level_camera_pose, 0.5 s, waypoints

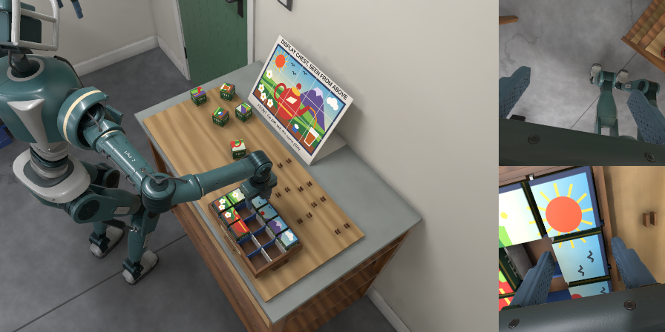R 29 1142 689, 0 100 0, 83 0 55, 64. L -708 907 1423, 0 100 0, 81 0 -59, 110. Base. Camera 2011, 0 81 59, 100 0 0
R507785422500600500583500555064 L323727606500600500581500441110 B500500500

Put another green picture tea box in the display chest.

R507781422501600500583499556064 B499500500
